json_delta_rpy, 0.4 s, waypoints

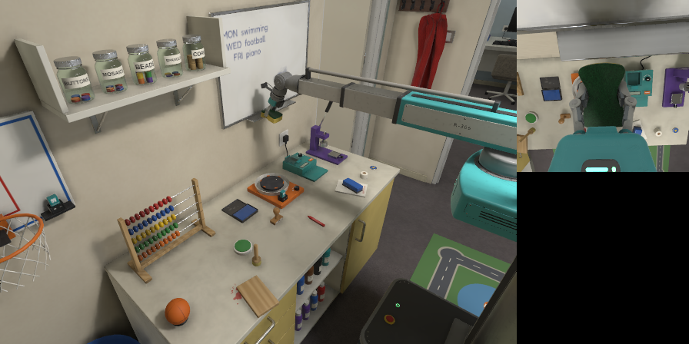R 995 -19 382, 45 -1 -89, -1 -100 1, 39. Camera 60 1060 955, 58 -61 -54, -74 -67 -4

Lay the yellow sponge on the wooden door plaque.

{"arm": {"position": {"x": -56.8, "y": 78.5, "z": -1.2}, "rotation": {"roll": 0.2, "pitch": 0.0, "yaw": 1.3}, "grip": 0.54}}
